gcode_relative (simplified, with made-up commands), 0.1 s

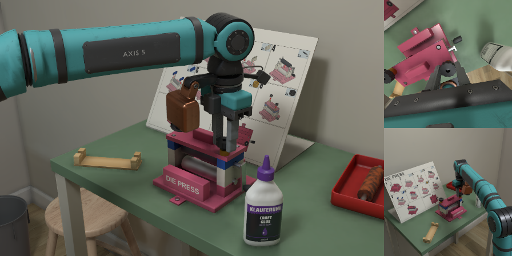R 566 -439 143, 0 0 -100, -48 -88 0, 34. Camera -274 -767 578, 82 40 -41, 43 -90 -1

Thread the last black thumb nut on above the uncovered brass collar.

G91 G1 X0.0 Y0.0 Z0.0 A0.0 B0.0 C0.0 S48.6
